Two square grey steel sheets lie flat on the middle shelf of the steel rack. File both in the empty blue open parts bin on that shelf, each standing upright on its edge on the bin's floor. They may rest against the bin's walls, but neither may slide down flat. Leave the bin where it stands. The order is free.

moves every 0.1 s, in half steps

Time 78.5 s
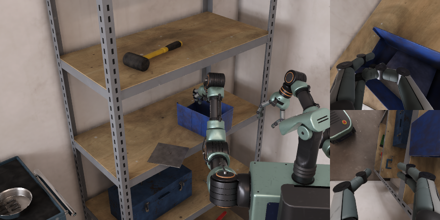C531 R612769660455589505431462562058t500461646i512535647m488535647e650738581 L541758690482577561590538479000t500473604i512469647m488495643e547765594

R492518516493528526500t500503500i500499500m500499500
R491516515493528526500t500506499i500495499m500495499
R492514514491528527500t500502500i500502500m500502500
R490512513491526527500
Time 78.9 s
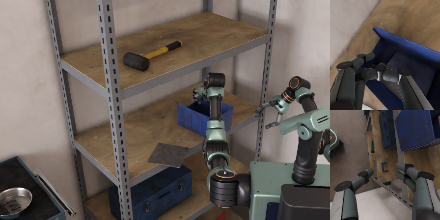C531 R610773665441580511453455576049t500466645i512532646m488532646e653746581 L541758690482577561590538479000t500473604i512469647m488495643e547765594

R490510513491526527500
R489506510491524527500
R489504510488524528500
R488502509488524528500
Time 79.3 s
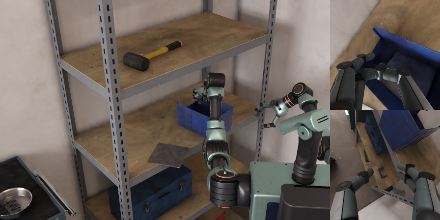C531 R608774668430570516474454585052t500465645i512534646m488534646e655754581 L541758690482577561590538479000t500473604i512469647m488495643e547765594

R486500508488524528500
R484496507489522531500
R485494505489520531500
R485492505487520529500
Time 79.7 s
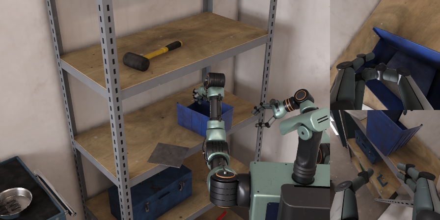C531 R604774671419554524501460592052t500465645i512534646m488534646e655762579 L541758690482577561590538479000t500473604i512469647m488495643e547765594

R485490502487518529500
R483488501486518531500
R483488501486516531500
R481484500485516533500
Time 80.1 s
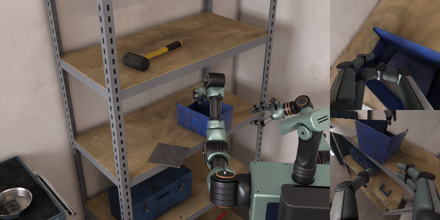C531 R600772673413538530520472594052t500465645i512534646m488534646e655769577 L541758690482577561590538479000t500473604i512469647m488495643e547765594

R480484498483514532500
R476486497483514532500
R469486500484512530500
R452490502485510528500
